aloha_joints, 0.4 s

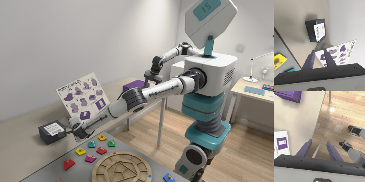R joints 101 11 -103 100 -92 75 -14, 444 21 179, 20 4 -98, -96 -21 -21, 66. L joints 83 75 -131 57 -147 -39 -24, 561 597 104, 85 -26 -47, 48 -2 88, 38. Torso joints 391. Base. Camera -278 1029 734, 59 -70 -40, -76 -65 4
[1.441, 1.309, -2.286, 0.994, -2.557, -0.681, -0.410, 0.30, 1.769, 0.194, -1.795, 1.737, -1.612, 1.306, -0.238, 0.51, 0.391, 0.000, 0.000, 0.000]

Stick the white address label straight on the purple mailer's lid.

[1.417, 1.301, -2.260, 0.964, -2.503, -0.458, -0.431, 0.30, 1.769, 0.194, -1.795, 1.737, -1.612, 1.306, -0.238, 0.51, 0.391, 0.000, 0.000, 0.000]
